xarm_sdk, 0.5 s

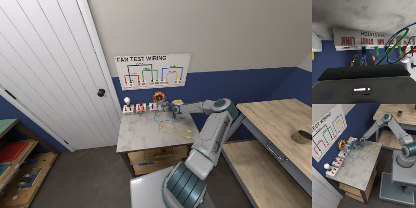R 711 -143 64, 81 31 -49, -35 94 1, 12. Base. Head -16 42. Camera 4 127 771, 72 -20 -67, -27 -96 0
arm.set_servo_cartesian([710.5, -142.9, 63.7, 178.9, 60.7, -160.3])
arm.set_gripper_position(92)
base.move(0.0, 0.0, 0.0)
head.move(-15.6, 42.0)

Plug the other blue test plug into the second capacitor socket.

arm.set_servo_cartesian([698.7, -148.7, 74.0, 179.2, 60.6, -160.0])
arm.set_gripper_position(215)
base.move(-0.1, 0.0, 0.0)
head.move(-15.7, 41.8)
